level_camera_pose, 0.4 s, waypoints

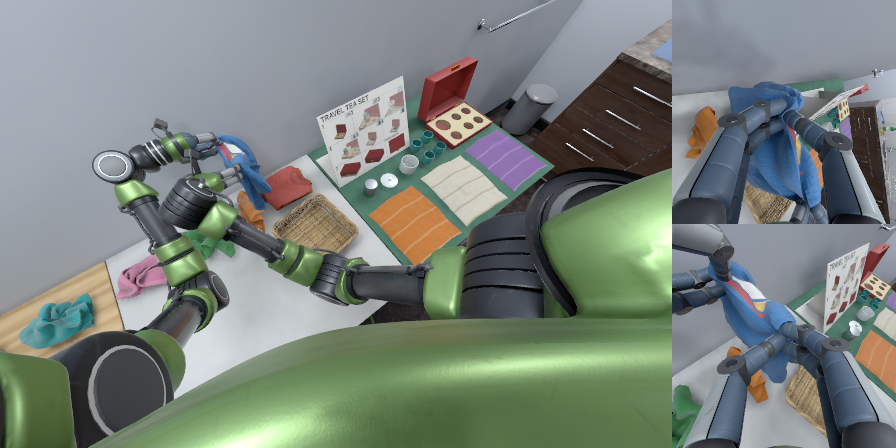R -283 509 409, 26 53 81, 95 -28 -12, 0, tips 0 -6 146, 12 6 147, -12 3 147. L -355 509 507, 37 61 70, 75 -64 17, 0, tips 0 7 146, 12 -5 147, -12 -5 147. Base. Camera 1618, 0 90 44, 100 0 0
R429627352526553581595472488000t500500500i500500500m500500500 L411627377537561570575436517000t500500500i500500500m500500500 B500500500

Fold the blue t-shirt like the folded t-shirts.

R429618352526553581595472488000t500530481i500477488m500476486 L411618377t500471482i500522487m500524486
